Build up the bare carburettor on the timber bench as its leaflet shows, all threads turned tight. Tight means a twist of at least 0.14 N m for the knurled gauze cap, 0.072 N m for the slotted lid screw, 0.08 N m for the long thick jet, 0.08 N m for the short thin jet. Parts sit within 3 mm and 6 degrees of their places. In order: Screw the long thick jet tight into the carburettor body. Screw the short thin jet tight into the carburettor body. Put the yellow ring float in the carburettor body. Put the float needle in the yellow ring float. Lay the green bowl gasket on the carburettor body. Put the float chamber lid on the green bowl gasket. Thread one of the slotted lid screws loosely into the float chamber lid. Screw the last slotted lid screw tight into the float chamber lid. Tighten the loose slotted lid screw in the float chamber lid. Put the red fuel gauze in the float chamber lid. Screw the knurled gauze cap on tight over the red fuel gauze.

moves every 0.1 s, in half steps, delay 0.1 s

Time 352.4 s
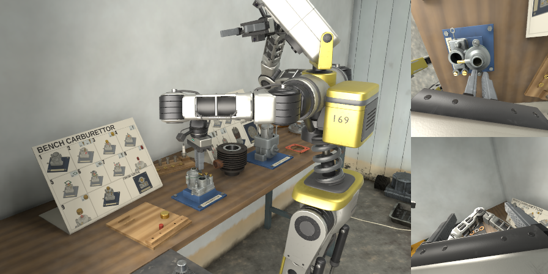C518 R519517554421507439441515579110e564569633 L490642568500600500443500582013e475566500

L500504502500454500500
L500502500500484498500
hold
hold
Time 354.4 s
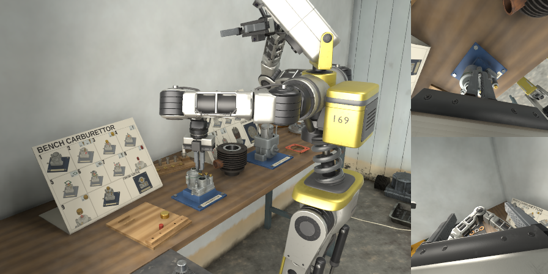C518 R520517554421507439441515579110e564569633 L490643568500600500588500453008e476564502

L498500498500614500500
L498500498498606502500
L498500498498566502500
hold
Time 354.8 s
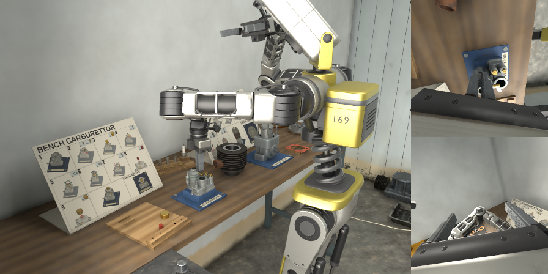C518 R520517554421507439441515579110e564569633 L490643568500600500534500406008e476564502

L498500500500502500500
hold
L498500500500494500510e498494502
L498496500500466500505e500494498
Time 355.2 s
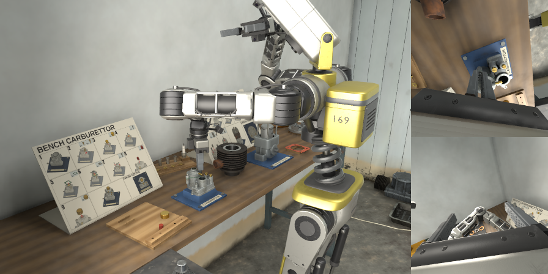C518 R520517554421507439441515579110e564569633 L490643568500600500525500403008e476564502

L500492500500434500500
L500494500500412500500
L500498500500398500500e498498500
L500500500500392500500
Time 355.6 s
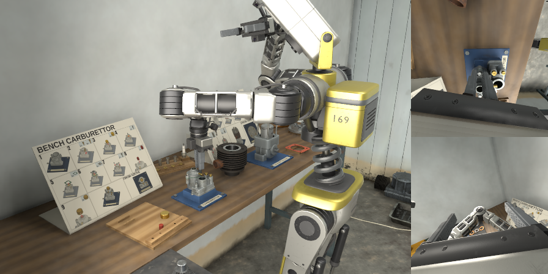C518 R519517554421507439441515579110e565569633 L490642568500600500563500422013e476563501

L500500500500392500500
L500500500500392500500
Re500498500 L500500500500392500500e500498500
L500500500500392500500
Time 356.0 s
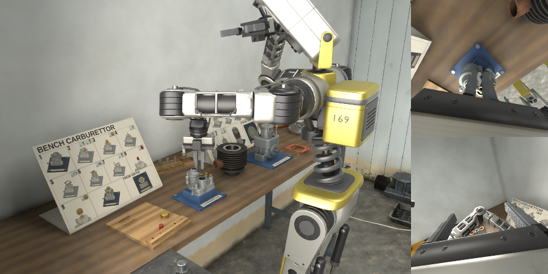C518 R519517554421507439441515579110e565569633 L490642568500600500600500493013e476564501

L500500500500392500500
L500500500500392500500
L500500500500392500500
L500500500500392500500e500498502
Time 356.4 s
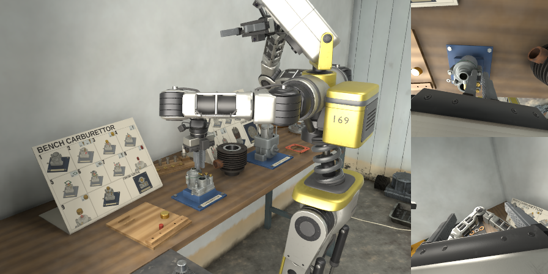C518 R519517554421507439441515579110e565569634 L490642568500600500573500568013e475564501

L500500500500392500500
L500500500500392500500
L500500500498392500500
L500500500498392500500
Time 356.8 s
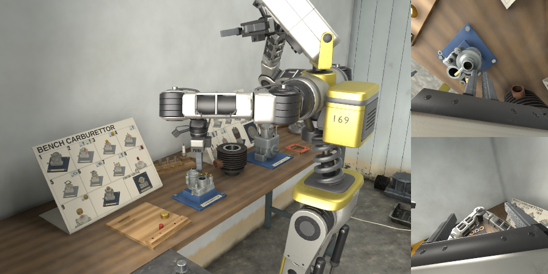C518 R519517554421507439441515579110e565569634 L490642568500600500490500599013e475565501

L500502500500394500500e500502500
L500504500500404500500
L500506500500422500500
L500506500500454500500
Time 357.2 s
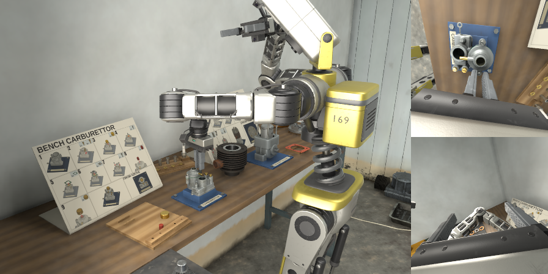C518 R519517554421507439441515579110e565569634 L490642568500600500430500571013e476565501

hold
hold
hold
L500500500500548500487
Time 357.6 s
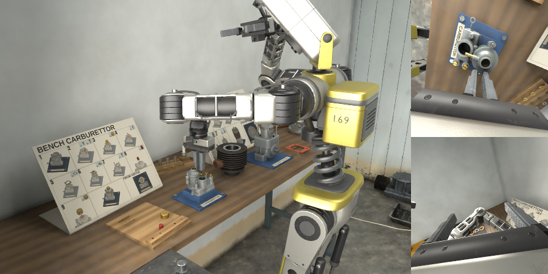C518 R519517554421507439441515579110e565569634 L490643568500600500417500555013e476566501

L500500500500596500500e500494504
L500500500500612500500
L500500500500614500500
L500500500500614500500
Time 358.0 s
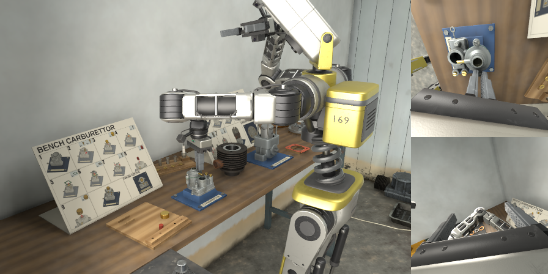C518 R519517554421507439441515579110e565569634 L490643568500600500469500595008e476565501

L500500500500614500500e500494504
L500500500500614500500
L500500500502614500500
L500500500502614500500
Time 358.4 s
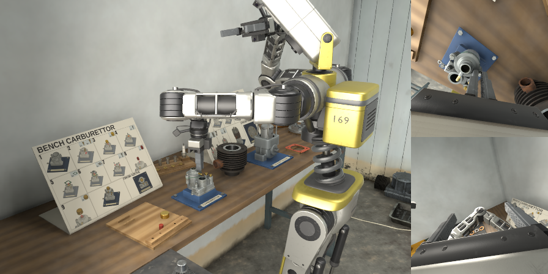C518 R520517554421507439441515579110e565569634 L490643568500600499543501590008e476565502

L500500500500614500500e498490502
L500500500500612500500
L500500500500612500500
L500500500500614500500
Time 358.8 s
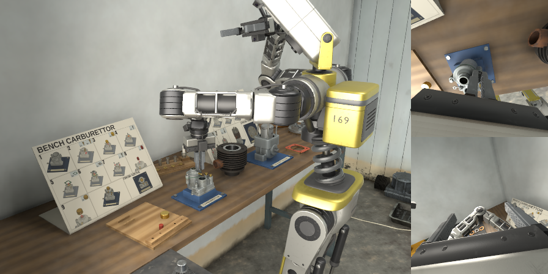C518 R520517554421507439441515579110e565569634 L490643568500600500599500516008e476563502

L500500500500614500500
L500500500500614500500
L500500500498614500500e498496504
L500500498498614500500
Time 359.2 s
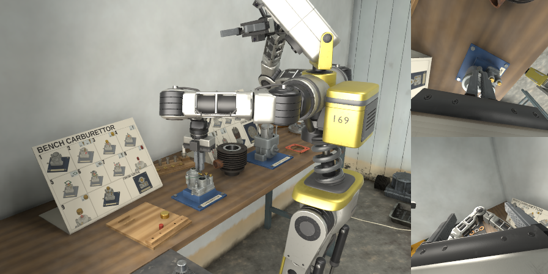C518 R519517554421507439441515579110e565569634 L490643568500600500576500435008e476563502

L500500500500606500500
L500502500500566500500
L500500500500524500500
hold
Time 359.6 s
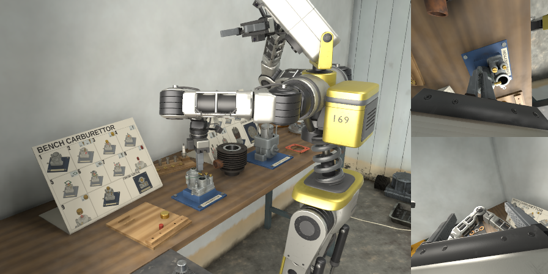C518 R519517554421507439441515579110e565569634 L490643568500600500526500404008e476563502

hold
L500500500500500500510
L500500500500500500505
hold
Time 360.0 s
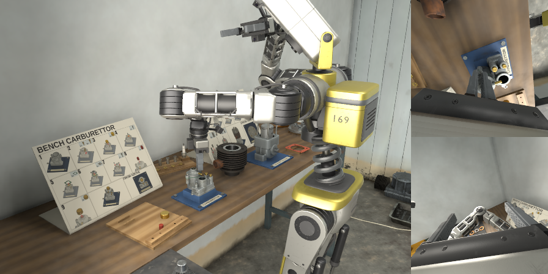C518 R519517554421507439441515579110e565569634 L490643568500600500524500403018e476563502

hold
hold
hold
hold
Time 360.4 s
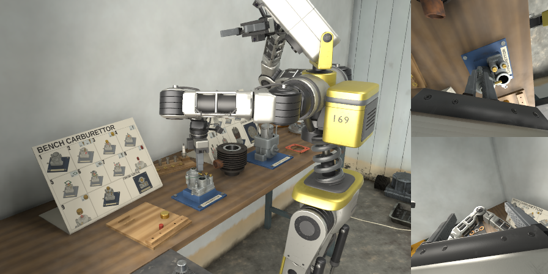C518 R519517554421507439441515579110e565569634 L490643568500600500524500403013e476563502

hold
L500496500500484500500
L500494500500464500500e500494498
L500496500500432500500
L500500500500412500500
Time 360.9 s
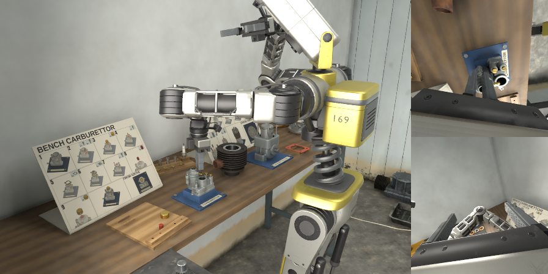C518 R519517554421507439441515579110e565569634 L490642568500600500543500410013e476563502

L500500500500438500500e500498500
hold
L500500500
L500502500500500500500
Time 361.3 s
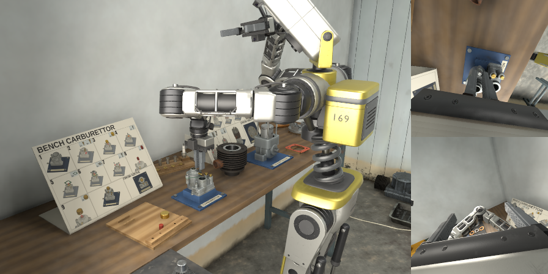C518 R520517554421507439441515579110e565569634 L490642568500600500572500431013e476563502

hold
L500500500500500500487
hold
hold
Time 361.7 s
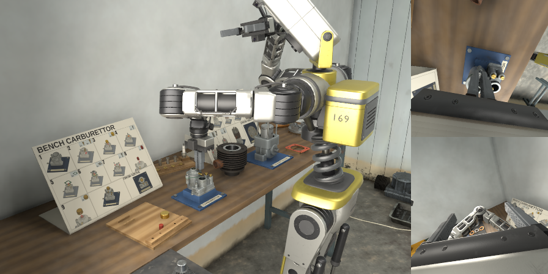C518 R519517554421507439441515579110e565569634 L490642568500600500573500431000e476563502

L500504500
L500508500
L500512500
L500518500
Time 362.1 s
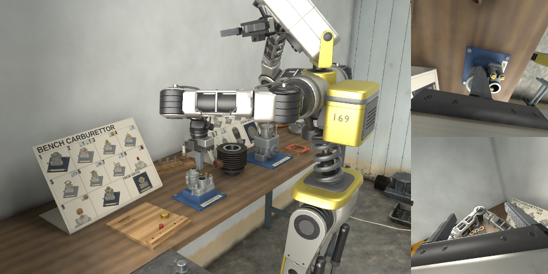C518 R520517554421507439441515579110e565569634 L490643568499600500573500431000e476563502

L500524500
L500528500
hold
L500530500
hold
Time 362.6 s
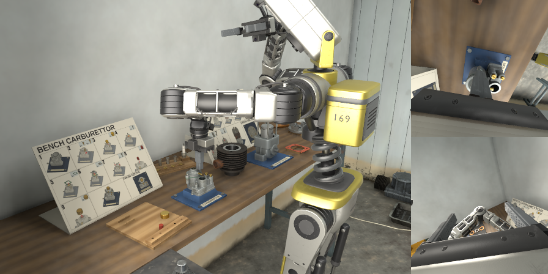C518 R520517554421507439441515579110e565569634 L490643568499600500573501431000e476563502

L500530500500502498500
L500530500500516498500
L500530500500530498500
L500530500500536498500
L500530500500538498500
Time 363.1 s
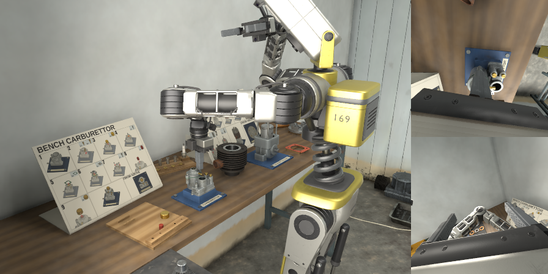C518 R520517554421507439441515579110e565569634 L490643568499600500562501421000e476563502

L500530500498538498500
L500530500498538498500
L500530498500540500500
L500530498500536500500
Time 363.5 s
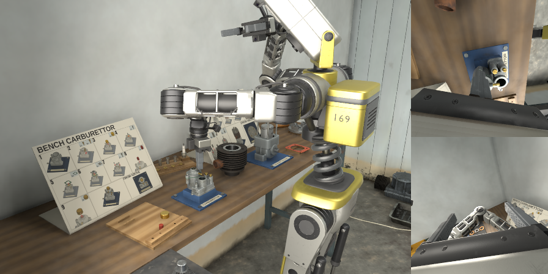C518 R520517554421507439441515579110e565569634 L490643568500600500538500407000e476563502

L500530498500522498500
hold
hold
L500522498498502500500
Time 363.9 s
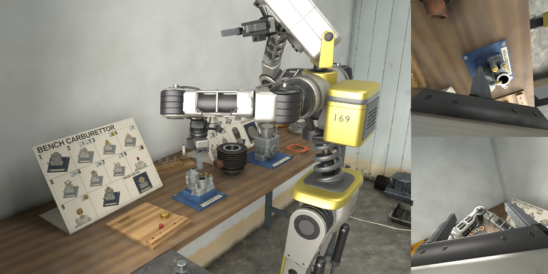C518 R520517554421507439441515579110e565569634 L490643568500600501525501403000e476563502

L500512496
L500504496
L500494498
L500486498
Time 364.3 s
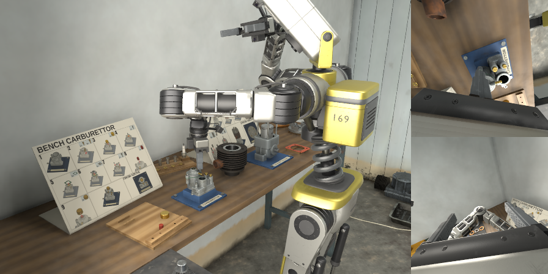C518 R519517554421507439441515579110e565569634 L490642568500600500525500403000e476563502

L500482500
L500488500
hold
hold
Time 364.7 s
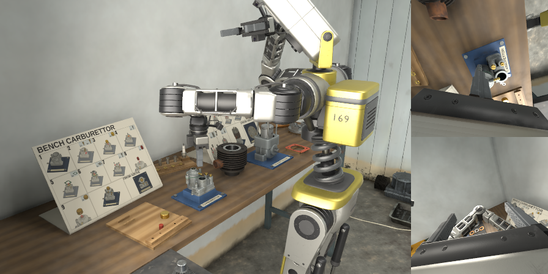C518 R519517554421507439441515579110e565569634 L490640568500600500525500403000e476561501

hold
hold
hold
L500504500
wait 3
L500488500500500500512
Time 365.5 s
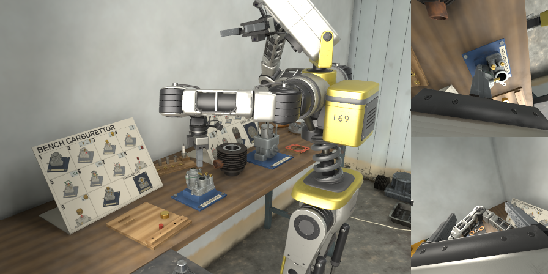C518 R519517554421507439441515579110e565569634 L490640568500600500525500403000e476562501

L500478500500496500500
L498484496500472500500
L494496495500444500500
L491500493500418500500
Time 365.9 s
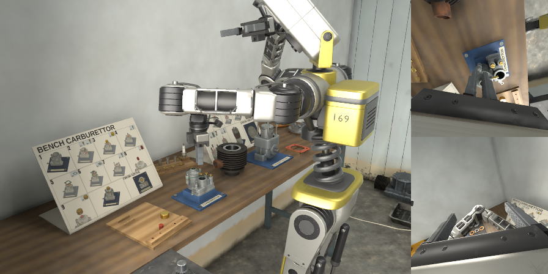C518 R520517554421507439441515579110e565569634 L489637568500600500533500406012e475560500

L491500489500400500500
L491500489500392500500e499496484
L489500489500390500500e499498486
L489500489500390500500e499498484
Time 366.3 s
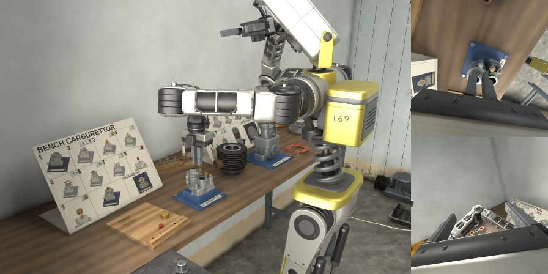C518 R519517554421507439441515579110e565569634 L487637565500600500587500450012e475561498

L489502489500390500500e499498486
L489502489500390500500e499502486
L489500489500390500500e499502486
L491500489500390500500e499498488
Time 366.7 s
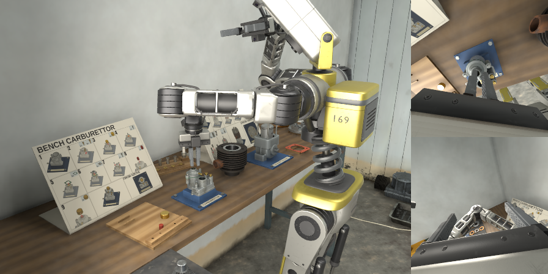C518 R519517554421507439441515579110e565569634 L485637563500600500591500541012e475561494

Re496504496 L491500489500390500500
L489502489500390500500e499500488
L489500489500390500500
L489498489500390500500
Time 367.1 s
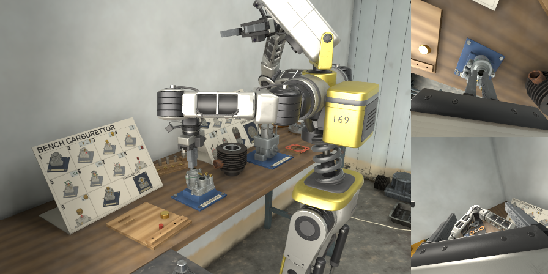C518 R519517554421507439441515579110e564570633 L483637560500600500541500591012e475561492

L491502489498390500500
L489500491500390500500e501500488
L489500489500392500500e501498488
L491498489500398500500e501496488
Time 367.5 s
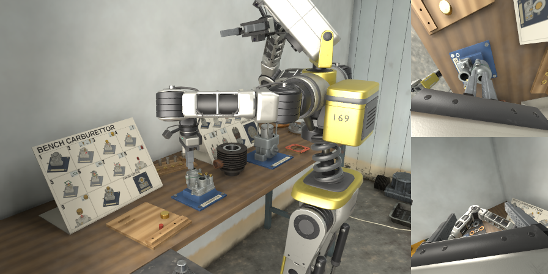C518 R519518554421507439441515579110e564570633 L480637558500600501451499587012e475561488

L491500491500408500500
L494506495500434500500
L496512496500460498500
L498518498500482500500
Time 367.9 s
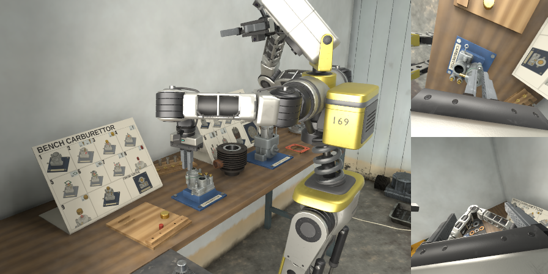C518 R520517554421507439441515579110e564570633 L479638556500600500412500548012e475561487

L500520498
L502522500
L500520500
hold
